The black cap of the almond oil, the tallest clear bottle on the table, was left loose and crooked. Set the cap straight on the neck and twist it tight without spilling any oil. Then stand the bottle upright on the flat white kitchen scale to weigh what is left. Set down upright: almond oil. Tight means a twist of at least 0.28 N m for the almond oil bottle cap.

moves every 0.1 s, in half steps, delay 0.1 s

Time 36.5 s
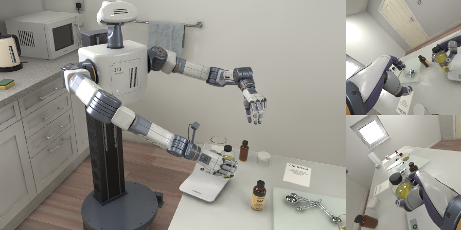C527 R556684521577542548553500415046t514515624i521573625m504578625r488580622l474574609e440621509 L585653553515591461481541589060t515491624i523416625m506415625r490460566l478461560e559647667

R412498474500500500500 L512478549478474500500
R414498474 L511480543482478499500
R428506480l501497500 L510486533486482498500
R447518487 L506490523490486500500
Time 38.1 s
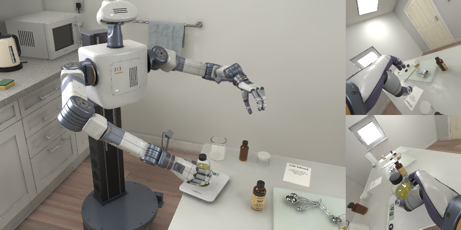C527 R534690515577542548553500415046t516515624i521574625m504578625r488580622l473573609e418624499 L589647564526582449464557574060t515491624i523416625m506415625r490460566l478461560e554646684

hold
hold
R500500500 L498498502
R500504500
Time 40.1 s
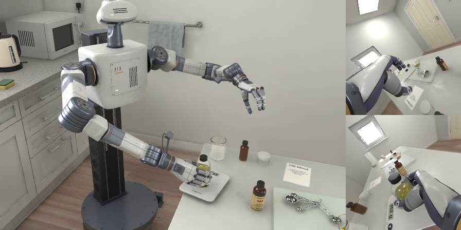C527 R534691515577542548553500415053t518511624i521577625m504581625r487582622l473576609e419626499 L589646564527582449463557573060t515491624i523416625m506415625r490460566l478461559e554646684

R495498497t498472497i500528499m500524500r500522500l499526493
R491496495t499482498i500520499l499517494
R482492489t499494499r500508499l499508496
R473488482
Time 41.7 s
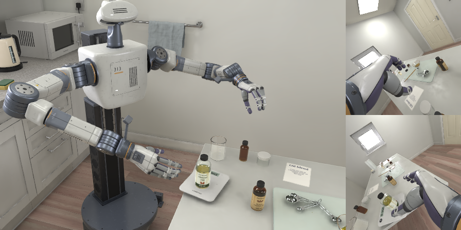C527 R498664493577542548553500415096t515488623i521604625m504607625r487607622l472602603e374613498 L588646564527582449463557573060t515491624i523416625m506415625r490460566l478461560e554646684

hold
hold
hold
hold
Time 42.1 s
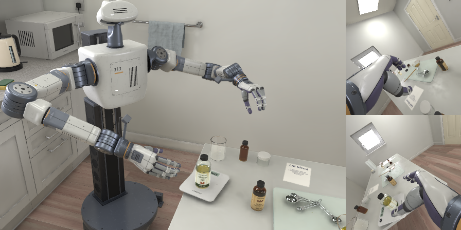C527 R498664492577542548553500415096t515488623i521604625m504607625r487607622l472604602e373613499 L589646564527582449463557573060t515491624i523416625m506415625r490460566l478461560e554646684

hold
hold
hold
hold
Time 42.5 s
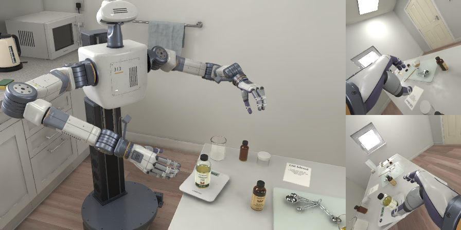C527 R498664492577542548553500415096t515488623i521604625m504607625r487607622l472604602e373613499 L589646564527582449463557573060t515491624i523416625m506415625r490460566l478461559e554646684

done
